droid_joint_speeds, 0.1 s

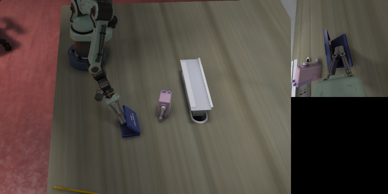R joints -26 57 -18 122 -37 -46 -172, 408 177 39, 63 47 -63, 18 -87 -47, 0. Camera 1547 227 1311, -71 2 -71, 1 100 3

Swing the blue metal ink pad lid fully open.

[-0.01, 0.11, 0.04, -0.04, 0.01, -0.12, 0.00, 0.84]
